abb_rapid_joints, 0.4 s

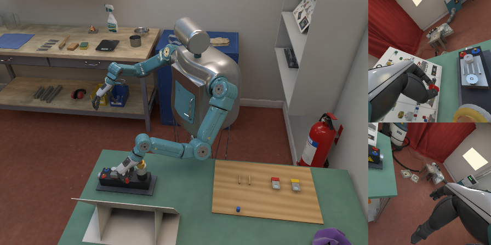R joints 29 47 -15 119 40 -90 31, 472 -314 223, 0 0 -100, 100 0 0, 96, tips 15 -12 123, 21 106 124, 4 106 125. L joints 39 16 -21 88 15 -83 20, 583 213 149, -1 0 -100, -100 0 1, 3, tips 16 -35 123, 16 -60 125, 6 -44 63. Torso joints 423. Base. Camera 850 1172 1283, -41 -66 -64, -84 54 -1
T_ROB_R: MoveAbsJ [28.9,47.4,-15.4,119.3,40.1,-89.8,31.1], vmax, fine, tool0;
T_ROB_R: g_MoveTo 96.0;
T_ROB_R: Set_thumb [15.0,-12.0,123.1];
T_ROB_R: Set_index [21.2,105.6,124.3];
T_ROB_R: Set_middle [4.0,106.3,125.3];
T_ROB_L: MoveAbsJ [39.4,15.8,-21.1,88.1,14.7,-82.5,19.5], vmax, fine, tool0;
T_ROB_L: g_MoveTo 2.6;
T_ROB_L: Set_thumb [15.6,-34.6,123.4];
T_ROB_L: Set_index [15.9,-60.4,124.8];
T_ROB_L: Set_middle [6.4,-44.1,62.9];
Set_torso [423.4];
Set_base [0.0,0.0,0.0];

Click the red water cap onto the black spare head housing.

T_ROB_R: MoveAbsJ [28.8,47.5,-15.3,119.3,40.2,-89.7,31.0], vmax, fine, tool0;
T_ROB_L: MoveAbsJ [52.2,7.4,-33.5,67.6,14.3,-73.7,26.3], vmax, fine, tool0;
T_ROB_L: g_MoveTo 0.0;
T_ROB_L: Set_thumb [19.5,-65.3,108.5];
T_ROB_L: Set_index [21.5,-30.3,109.3];
T_ROB_L: Set_middle [6.3,-44.1,63.6];
